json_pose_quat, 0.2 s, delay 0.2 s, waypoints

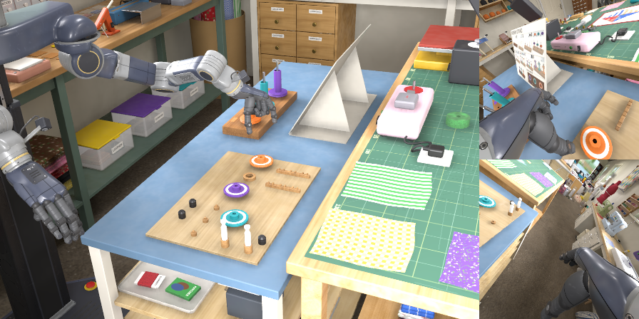R 457 -257 173, 0 0 -100, 100 0 0, 96, tips 15 -12 123, 21 106 124, 4 106 125, -13 107 122, -28 104 102. L 530 449 108, 25 -8 -96, -34 -94 -1, 56, tips 15 2 125, 15 -95 125, 6 -44 74, -10 -40 66, -22 -39 59. Base. Camera 1282 -827 808, -48 73 -48, 85 53 -5
{"right": {"position": [0.457, -0.257, 0.173], "rotation": [0.001, -0.707, -0.707, 0.001], "gripper": 0.096, "thumb": [0.015, -0.012, 0.123], "index": [0.021, 0.106, 0.124], "middle": [0.004, 0.106, 0.125], "ring": [-0.013, 0.107, 0.122], "little": [-0.028, 0.104, 0.102]}, "left": {"position": [0.530, 0.449, 0.108], "rotation": [0.016, 0.976, -0.171, 0.133], "gripper": 0.056, "thumb": [0.015, 0.002, 0.125], "index": [0.015, -0.095, 0.125], "middle": [0.006, -0.044, 0.074], "ring": [-0.010, -0.040, 0.066], "little": [-0.022, -0.039, 0.059]}, "base": [0.000, 0.000, 0.000]}

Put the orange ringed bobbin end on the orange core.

{"right": {"position": [0.457, -0.258, 0.173], "rotation": [0.001, -0.707, -0.707, 0.000]}, "left": {"position": [0.555, 0.390, 0.066], "rotation": [0.027, 0.972, -0.197, 0.129], "thumb": [0.015, 0.001, 0.125], "index": [0.015, -0.094, 0.126], "ring": [-0.010, -0.040, 0.065], "little": [-0.021, -0.039, 0.059]}, "base": [0.000, -0.001, -0.001]}
